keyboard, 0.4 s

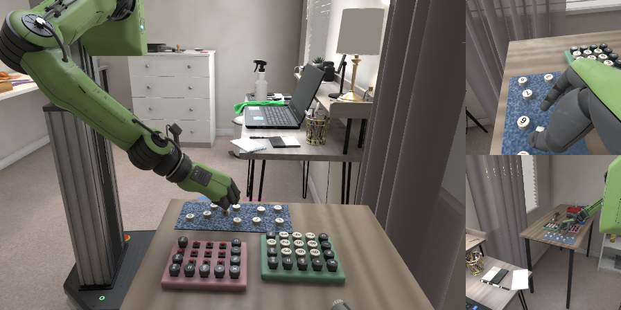R -16 381 680, 26 81 53, 90 0 -44, 19, tips 15 23 124, 15 71 126, 6 43 74, -10 40 66. Base. Camera 434, 0 37 93, 100 -1 0

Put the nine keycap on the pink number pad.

> d4 r7 w1 k10 q1 j6 x6 thumb 0 3 -1 index 0 -4 -1 middle 0 0 1 ring 0 0 1
